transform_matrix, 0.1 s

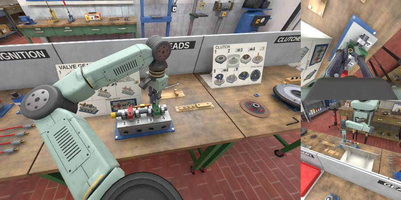R 627 -107 155, 1 0 -100, -85 -52 -1, 16. Base. Head -10 44. Camera 237 -14 544, 71 -12 -69, -17 -98 0
matrix: 0.523 -0.852 0.006 0.627 -0.852 -0.523 0.005 -0.107 -0.001 -0.007 -1.000 0.155; gripper: 0.016
base: 0.000 0.000 0.000
head: -0.174 0.768

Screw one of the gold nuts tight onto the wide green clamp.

matrix: 0.527 -0.850 0.006 0.627 -0.850 -0.527 0.004 -0.108 0.000 -0.008 -1.000 0.155; gripper: 0.025
head: -0.172 0.767
